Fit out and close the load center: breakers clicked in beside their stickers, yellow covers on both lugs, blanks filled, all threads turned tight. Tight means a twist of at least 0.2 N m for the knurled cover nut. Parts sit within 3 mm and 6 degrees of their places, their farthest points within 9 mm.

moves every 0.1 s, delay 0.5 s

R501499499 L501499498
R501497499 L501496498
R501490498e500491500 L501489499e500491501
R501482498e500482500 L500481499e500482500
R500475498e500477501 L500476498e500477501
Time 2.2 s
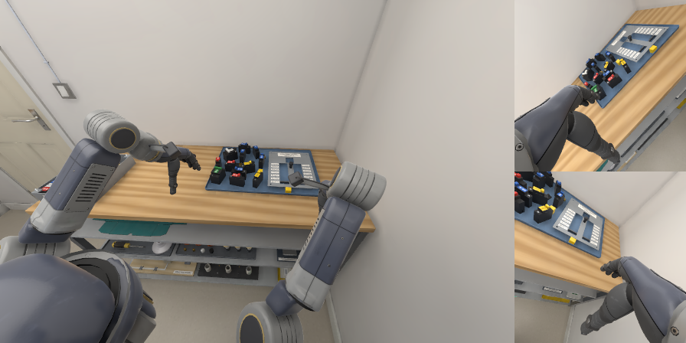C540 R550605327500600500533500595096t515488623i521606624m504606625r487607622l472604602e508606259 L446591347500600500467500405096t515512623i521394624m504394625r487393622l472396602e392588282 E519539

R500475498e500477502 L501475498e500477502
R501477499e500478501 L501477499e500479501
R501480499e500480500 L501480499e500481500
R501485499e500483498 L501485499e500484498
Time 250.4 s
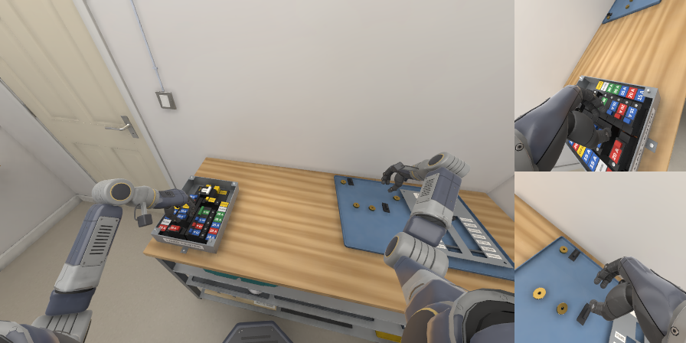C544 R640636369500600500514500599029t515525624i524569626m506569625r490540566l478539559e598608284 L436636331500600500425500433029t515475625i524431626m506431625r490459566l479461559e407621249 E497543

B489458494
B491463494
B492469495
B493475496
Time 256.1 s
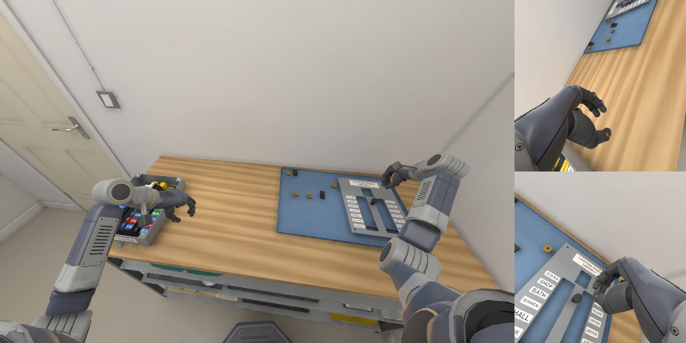C544 R636633366500600500516500599007t515537623i524559625m506559625r490540564l479540557e592612283 L437636331500600500425500433029t515475625i524431626m506431625r490459566l479461559e403621249 E497543

hold
hold
hold
R499507499
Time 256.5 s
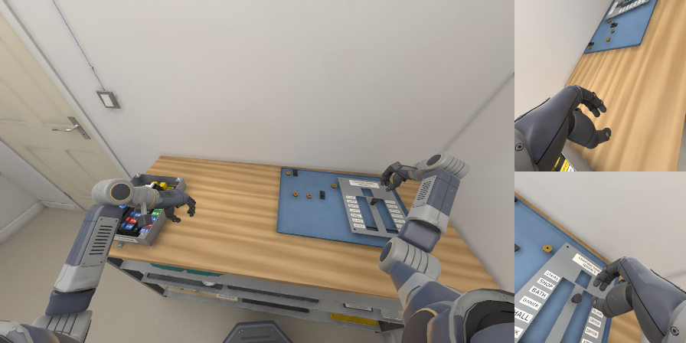C544 R636635366500600500515500599027t515526624i524568625m506568625r490540566l478540559e592612283 L437636331500600500425500433029t515475625i524431626m506431625r490459566l479461559e403621249 E497543

R498517499
R497528500
R497535500
R498534500
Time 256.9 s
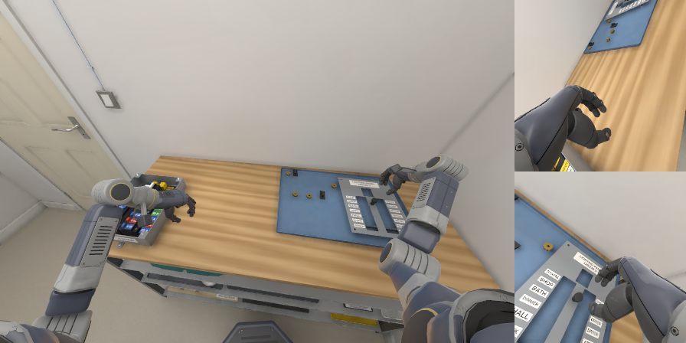C544 R637636366500600500515500599038t515520624i524573625m506573625r490540566l478540559e592613283 L437636331500600500425500433029t515475625i524431626m506431625r490459566l479461559e403621249 E497543

R498529499
R499520499
R499512499
R499505499
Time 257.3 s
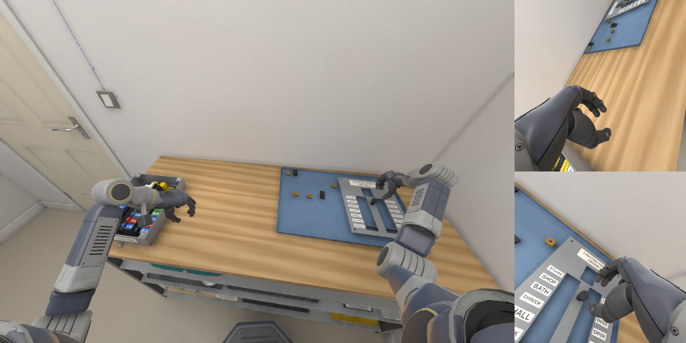C544 R636647366500600500515500599038t515520624i524574625m506573625r490540566l478540559e589616281 L437636331500600500425500433029t515475625i524431626m506431625r490459566l479461559e403621249 E497543

hold
R500499499
hold
Rt500504500i500496500m500495500
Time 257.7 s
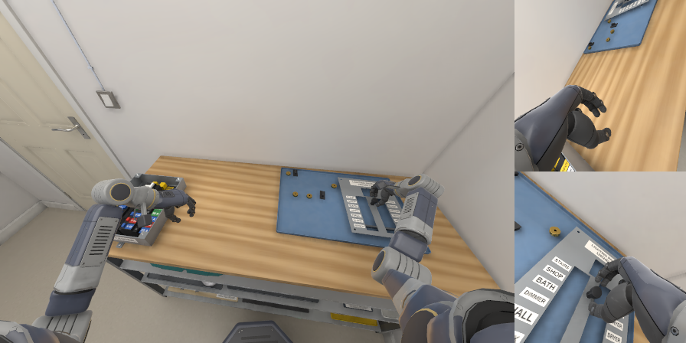C544 R635657366500600500515500599038t515520624i524574625m506573625r490540566l478540559e588618279 L437636331500600500425500433029t515475625i524431626m506431625r490459566l479461559e403621249 E497543

Rt500512500i500488500m500488500
Ri500488500m500488500
Rt500504499i500498499m500498499r500500499
Rt502518494i499492497m500492496r500500498l501500499
Rt504535485i497484494m499484492r500500497l501500497
Rt506544476i497477491m499478489r500500497
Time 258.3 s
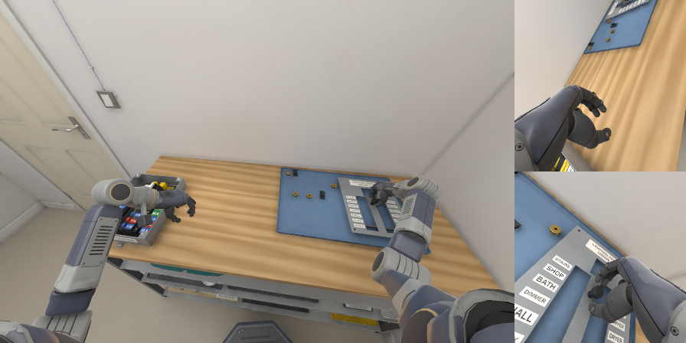C544 R635657366500600500515500599034t515522624i524572625m506571626r490540566l478540559e588618279 L437636331500600500425500433029t515475625i524431626m506431625r490459566l479461559e403621249 E497543

Rr500500497
Rt507542476i496477490m500479489r500500497l500500498
Ri493476490m501483492r500500497l500500498
Rt505540477i492475489m502486493r500500497l500501498
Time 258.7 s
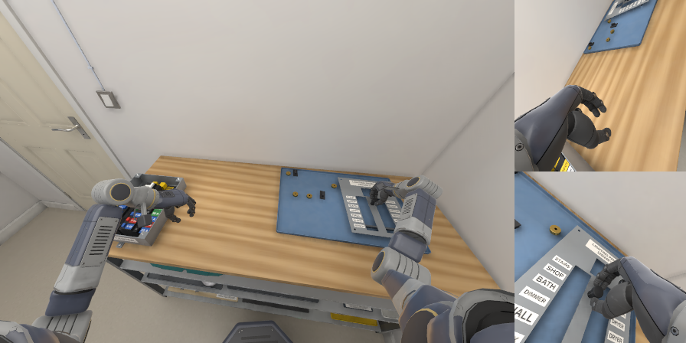C544 R635658366500600500515500599017t515531623i524564624m506563624r490540565l479540559e588618279 L437636331500600500425500433029t515475625i524431626m506431625r490459566l479461559e403621249 E497543

R499498499500500500500t503530485i494479492m502492496l500500499
Rt501510497i499491498m501497499r500500501
Rt500498500i500499499m499500499l500500501
Rt500497500i500500499m499502499l500500501
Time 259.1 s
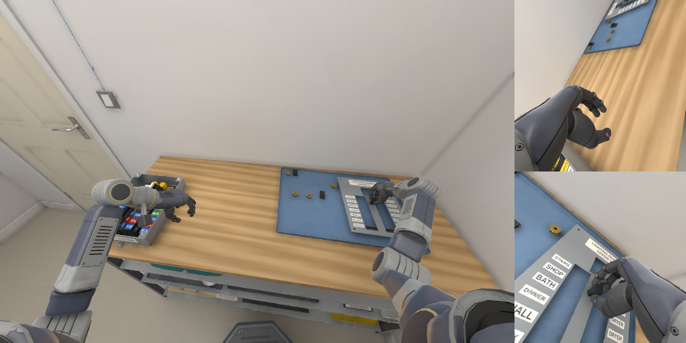C544 R635658366500600500515500599009t517535623i528564625m503554622r490540562l479540555e588618279 L437636331500600500425500433029t515475625i524431626m506431625r490459566l479461559e403621249 E497543

Rt500496499i500502499m499503499
Rt500496500i500502500m499504500
Rt499494501i498502500m500509502r500500502l500500502
Rt499494501i496502500m502510503
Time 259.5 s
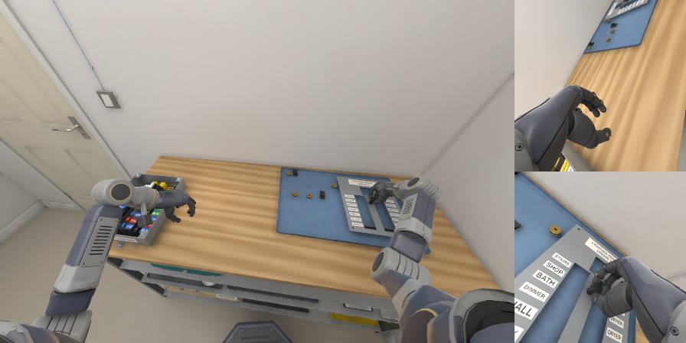C544 R635657366500600500515500599010t517536623i528566626m504554622r490540560l479540554e588618279 L437636331500600500425500433029t515475625i524431626m506431625r490459566l479461559e403621249 E497543

Rt499496502i496501500m502508503r500500502
Rm503504502r500500502l500500502
Rt499499501i499498500r500500502
Rm501501500r500500502
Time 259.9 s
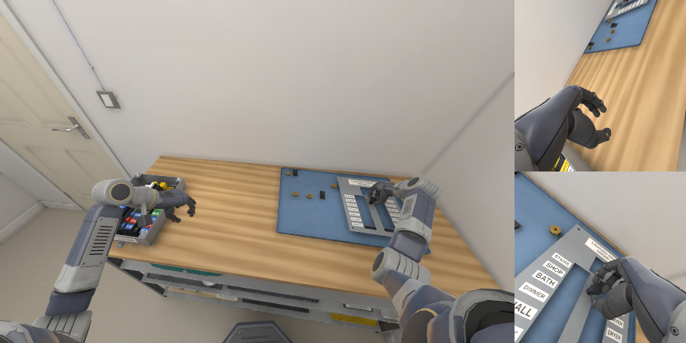C544 R635657366500600500515500599017t517531622i529569625m503558622r490540561l478540555e588618279 L437636331500600500425500433029t515475625i524431626m506431625r490459566l479461559e403621249 E497543

Rr500500502l501500501
Rt500505500i499501500m500496500l501499501
R498500501l501499501
R496500503t500505500
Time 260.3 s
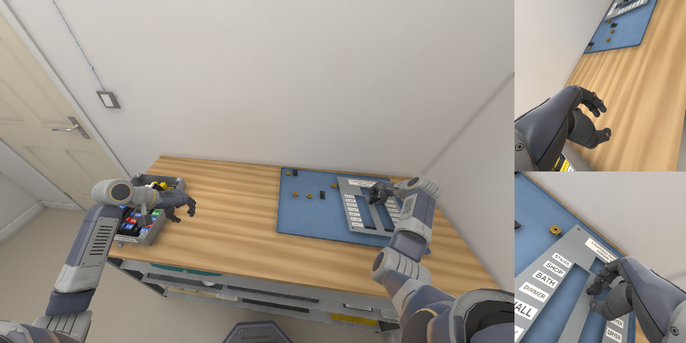C544 R635657366500600500515500599028t516526624i524571625m505567625r490540564l478540558e588618279 L437636331500600500425500433029t515475625i524431626m506431625r490459566l479461559e403621249 E497543

R496499502t500504500m500496500
Rt500506498i500496499m500498499r500500499
Rt502514496i500493499m500495498r500500497l500500498
hold
Ri500495499m500493497r500500497l501500497
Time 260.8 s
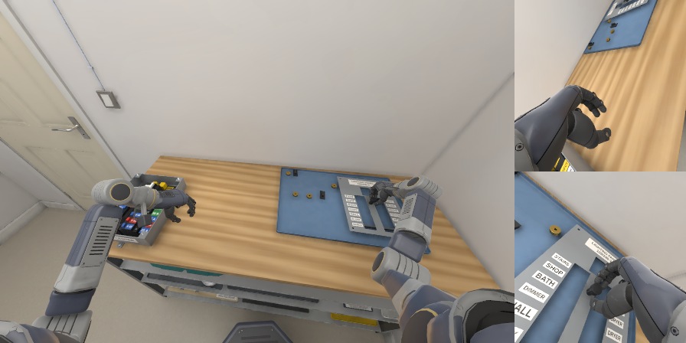C544 R635658367500600500515500599022t515530625i523570625m506564625r490540566l479539559e588618280 L437636331500600500425500433029t515475625i524431626m506431625r490459566l479461559e403621249 E497543

Rt501514496i499495499m500492497r500500497
Rt501514495i499494498l501501497
Rt501515495m500491497r500500497
Ri499494499r500500497l500500498
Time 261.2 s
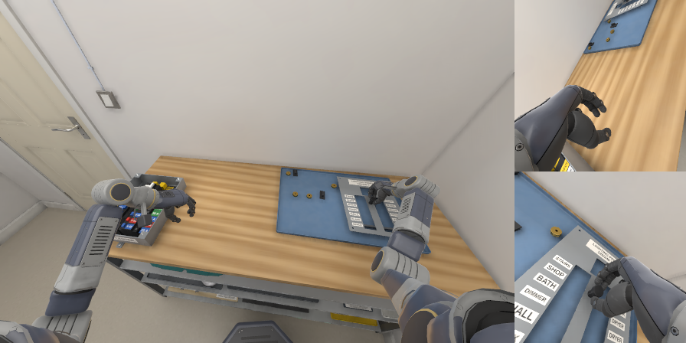C544 R634658367500600500515500599017t515533624i523567625m506563625r490540565l479539558e587618280 L437636331500600500425500433029t515475625i524431626m506431625r490459566l479461559e403621249 E497543

R500498499l500500498
R500497499r500501497l500500498
R500495499
R500492499
R500488499t501516495i499493498m499490496r499501499l500501499
R499483499t502518493i499491497m499489495
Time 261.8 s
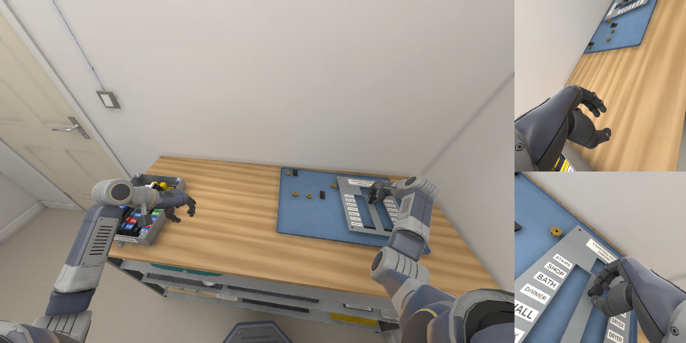C544 R634658367500600500515500599016t515533624i524566625m506563625r491540560l479540554e587618280 L437636331500600500425500433029t515475625i524431626m506431625r490459566l479461559e403621249 E497543

R499479499t502520493i499490497m499488495r499501499
R499476499t502521492i499489497r500501499l500501499
R499480499t503518493m500495498
R499490498t501509497i499496499m500497499r500502499
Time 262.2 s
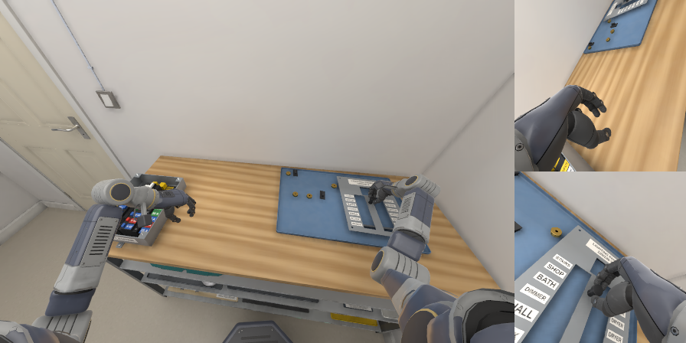C544 R634656367500600500515500599016t515533624i524566625m506563625r491541557l479540552e587618280 L437636330500600500425500433029t515475625i524431626m506431625r490459566l479461559e403621249 E497543

R499495499t498485506i501504503m501507504r500498510l501498509
Rr500498507l500498506
R500500499i501502501l500499505
Ri500499500r500500502l500500502
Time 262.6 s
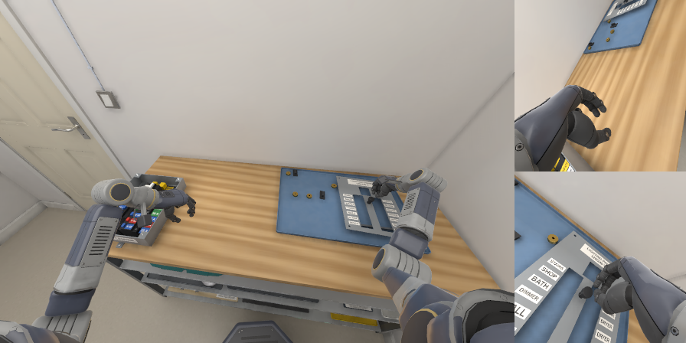C544 R634648367500600500515500599000t517548619i523558623m505553621r490542556l478541551e589616281 L437636330500600500425500433029t515475625i524431626m506431625r490459566l479461559e403621249 E497543

Rt500498500m500501500r500500502 L499499499
R499499499t500495500i500504500m500505500
R497499499500501500500t500489500i500510500m500511500r500500502l500500501 L500500499
R495500499500502500500
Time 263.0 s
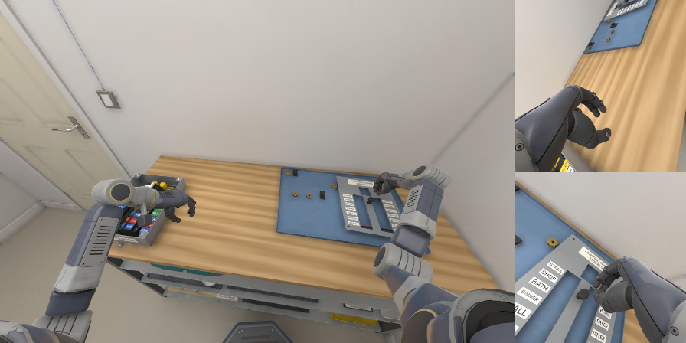C544 R634646367500600500515500599008t515537624i524562626m506559625r490540563l479540557e589616281 L437636331500600500425500433029t515475625i524431626m506431625r490459566l479461559e403621249 E497543

R494501499500503500500
R494502499500504500500m500502500
R496506499
R498511499
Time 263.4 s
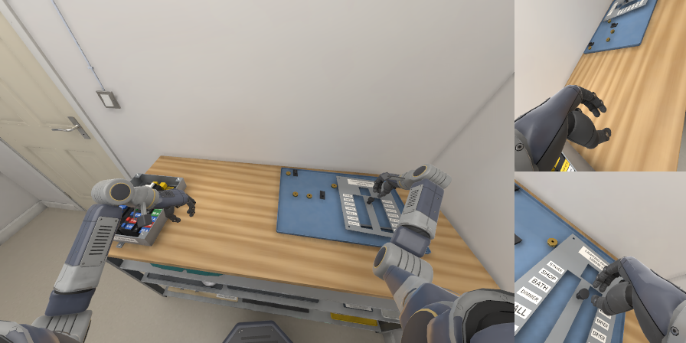C544 R634646367500600500515500599015t515532625i524562625m506562625r490540565l479539559e589616281 L437636331500600500425500433029t515475625i524431626m506431625r490459566l479461559e403621249 E497543

R499516499
R500519499
R500516499
R500511499
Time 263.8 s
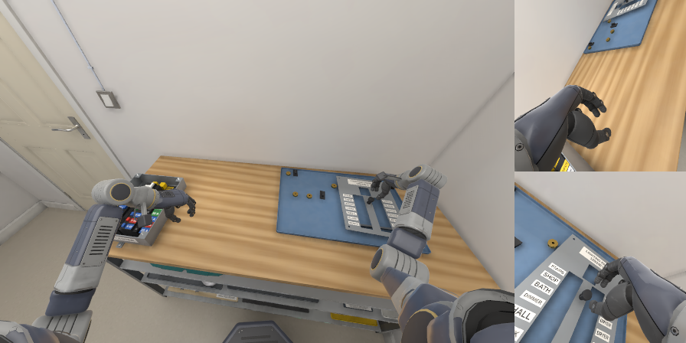C544 R632647367500600500520500598032t515523625i524570625m506571625r490540566l478539559e587618280 L437636331500600500425500433029t515475625i524431626m506431625r490459566l479461559e403621249 E497543

R499507499
R499504499
hold
hold
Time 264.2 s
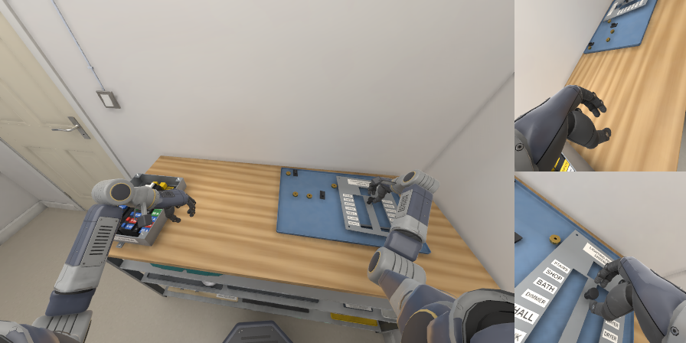C544 R632654367500600500520500598032t515523625i524570625m506571625r490540566l478539559e586619279 L437636331500600500425500433029t515475625i524431626m506431625r490459566l479461559e403621249 E497543

Rt501504500i498499500m498499500
Rt502512500i497490500m498491500
hold
hold
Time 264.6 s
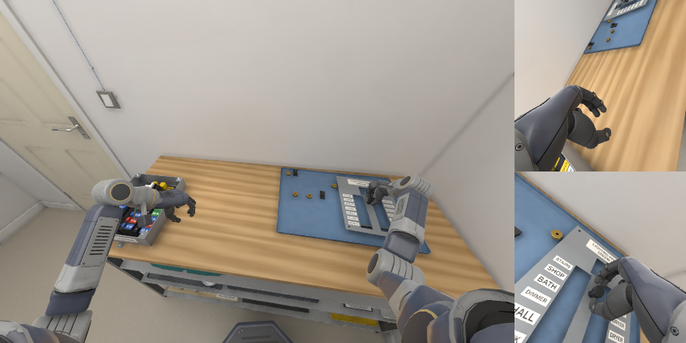C544 R632658367500600500520500598032t515523625i524570625m506571625r490540566l478539559e585620279 L437636331500600500425500433029t515475625i524431626m506431625r490459566l479461559e403621249 E497543

Rt501507499i500494499
Rt501511498i500490498m499497499
Rt501515496i499488497m499495498
Rt501518494i499485496m499494498
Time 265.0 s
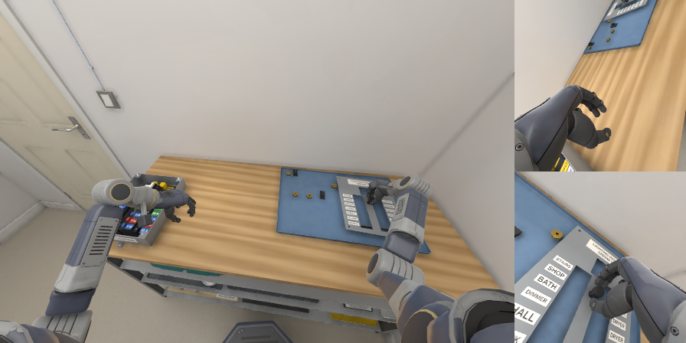C544 R632658367500600500520500598019t516531625i521565626m505564626r490540566l478539559e585620279 L437636331500600500425500433029t515475625i524431626m506431625r490459566l479461559e403621249 E497543

Rt501521492i498483494
Rt502523491i498482493m501494498
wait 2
Rt499505499i501497499m501500500
Rt499508499i502496499m502500500
R501499498t500511498i503494498m502500499
Rt500515497i502491497m502498499
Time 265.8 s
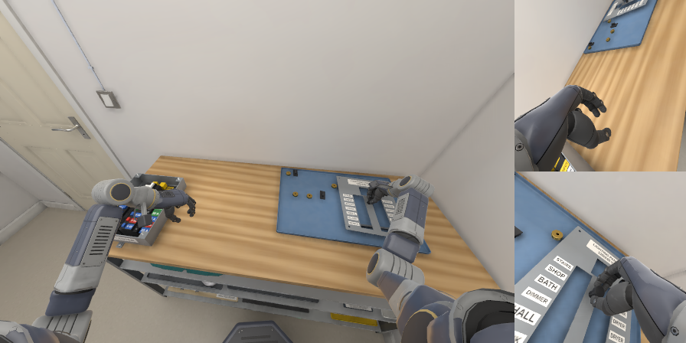C544 R632657367500600500520500598015t515532625i520563626m503562625r490540566l478539559e585620279 L437636331500600500425500433029t515475625i524431626m506431625r490459566l479461559e403621249 E497543

Rt500518495i500488496m501496498
Rt500520493i497487495m500493497
hold
hold
Rt498511498i496496500m499494500
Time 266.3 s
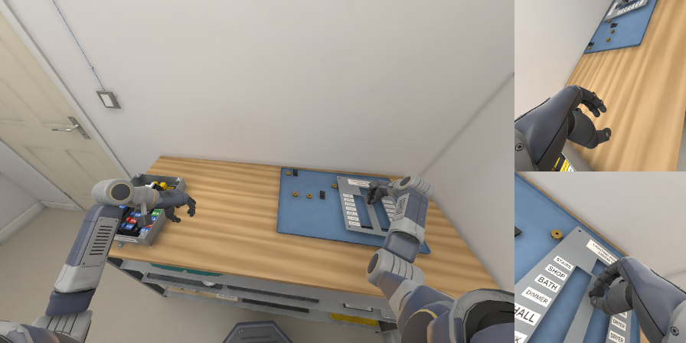C544 R632657367500600500520500598017t515532626i523564626m505564626r490540566l478539559e585620279 L437636331500600500425500433029t515475625i524431626m506431625r490459566l479461559e403621249 E497543

Rt499516496i496494499m498491499
Rt500522494i496492499m499488498
Rt501527491i498488497m500485495
Rt503532488i500486496m502485495
Rt505536485i502483494
hold
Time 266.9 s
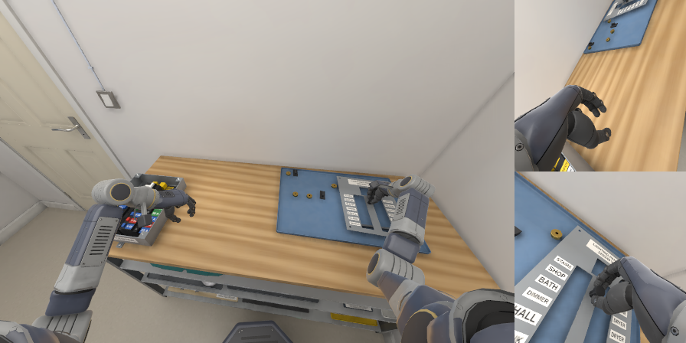C544 R632657367500600500520500598016t514533626i521564626m504565626r490540566l478539559e585620279 L437636331500600500425500433029t515475625i524431626m506431625r490459566l479461559e403621249 E497543

hold
hold
R499499499
R499496499
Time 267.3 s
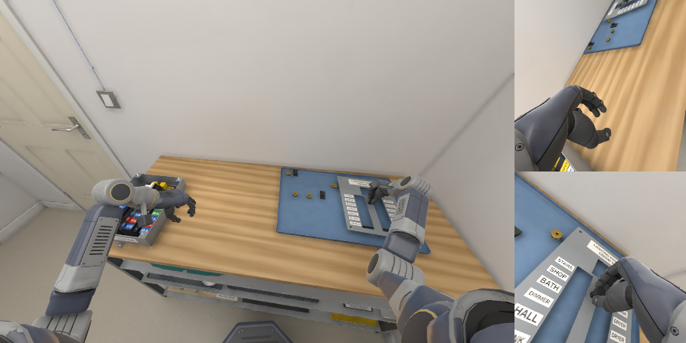C544 R632657367500600500520500598015t512534626i519564627m501564628r490540566l478539559e586620279 L437636331500600500425500433029t515475625i524431626m506431625r490459566l479461559e403621249 E497543

R500493499
R500490500
R500487500
R500487499
R499489499
hold
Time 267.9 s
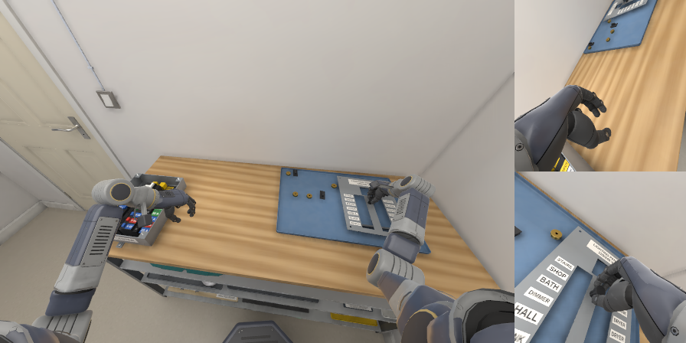C544 R632657367500600500520500598014t513535626i522563626m502564628r490540566l478539559e585620279 L437636331500600500425500433029t515475625i524431626m506431625r490459566l479461559e403621249 E497543

hold
hold
hold
hold
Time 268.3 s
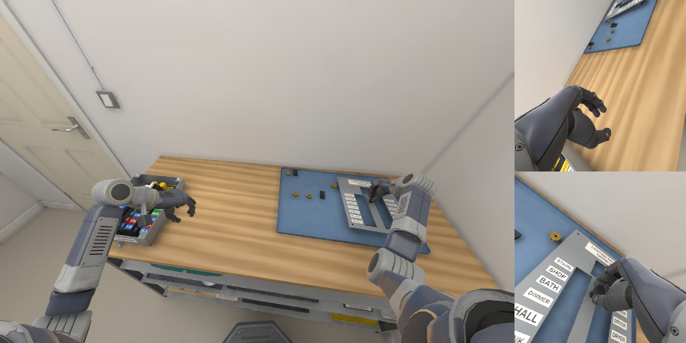C544 R632654367500600500520500598014t513536626i522564627m501565629r490540566l478539559e586619279 L437636330500600500425500433029t515475625i524431626m506431625r490459566l479461559e403621249 E497543

R499496499
hold
hold
hold
